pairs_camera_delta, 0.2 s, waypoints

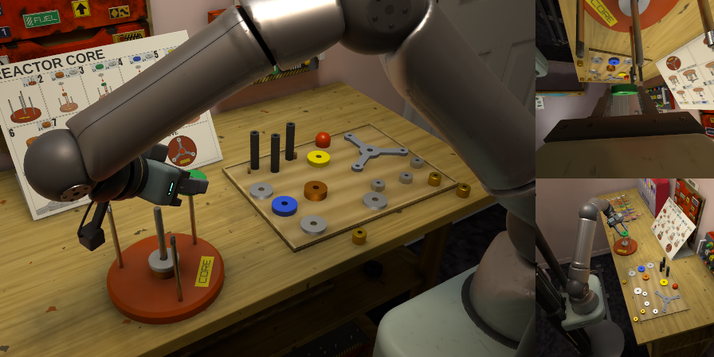R -119 2 748, 43 7 90, -85 -31 43, 45. Base. Camera 1479, 1 -82 -58

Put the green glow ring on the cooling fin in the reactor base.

position x=-34 y=+14 z=-13 rotation rx=+0.4 ry=+0.5 rz=+0.6 grip=-10 | base forward=+0 left=+0 turn_left=+0.0
